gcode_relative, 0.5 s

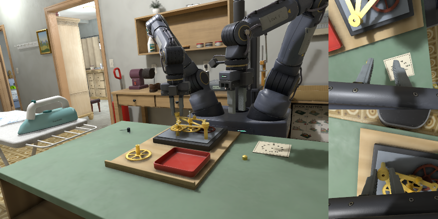R 384 -143 92, 0 0 -100, -24 97 0, 22. L 449 111 137, 0 0 -100, -92 39 0, 38. Base. Camera 1162 298 311, -82 -53 -22, -53 85 -8

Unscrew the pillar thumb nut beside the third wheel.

T1 G91 G1 X0.0 Y0.0 Z0.0 A0.0 B0.0 C-0.2 S37.1
